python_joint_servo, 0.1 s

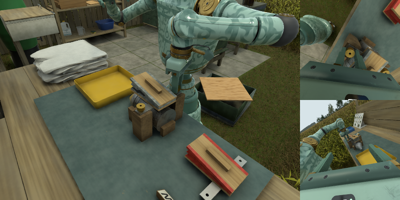R joints 55 36 -22 124 -96 77 -32, 402 -57 1236, 5 98 -21, 99 -8 -13, 110. L joints 42 91 -32 119 -125 113 116, 357 439 1035, 1 -1 -100, 83 56 0, 27. Torso joints 340. Base. Camera 683 891 1397, -35 -71 -61, -90 44 0
right.servo_j([0.959, 0.631, -0.379, 2.158, -1.678, 1.346, -0.566])
right.gripper.move(0.110)
left.servo_j([0.741, 1.583, -0.550, 2.081, -2.174, 1.976, 2.019])
left.gripper.move(0.027)
torso.move(0.340)
base.move(0.000, 0.000, 0.000)

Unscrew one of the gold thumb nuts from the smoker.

right.servo_j([0.959, 0.631, -0.379, 2.157, -1.678, 1.346, -0.567])
left.servo_j([0.740, 1.574, -0.543, 2.075, -2.185, 1.995, 2.511])
left.gripper.move(0.016)
